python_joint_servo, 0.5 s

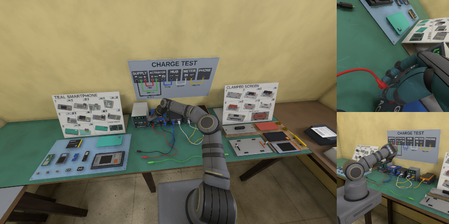R joints -160 -70 -119 68 -24 53 -73, 556 213 49, 7 0 -100, -6 100 0, 5, tips 14 27 105, 22 46 105, 1 44 104. Torso joints 513. Base. Head -6 44. Camera 22 151 689, 71 -7 -70, -10 -99 0
arm.servo_j([-2.791, -1.217, -2.069, 1.187, -0.419, 0.925, -1.272])
arm.gripper.move(0.005)
arm.move_thumb(0.014, 0.027, 0.105)
arm.move_index(0.022, 0.046, 0.105)
arm.move_middle(0.001, 0.044, 0.104)
torso.move(0.513)
base.move(0.000, 0.000, 0.000)
head.move(-0.101, 0.769)

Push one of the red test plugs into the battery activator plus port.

arm.servo_j([-2.797, -1.223, -2.069, 1.172, -0.420, 0.931, -1.276])
arm.gripper.move(0.000)
arm.move_thumb(0.015, 0.053, 0.095)
arm.move_index(0.017, 0.034, 0.099)
arm.move_middle(0.004, 0.034, 0.098)
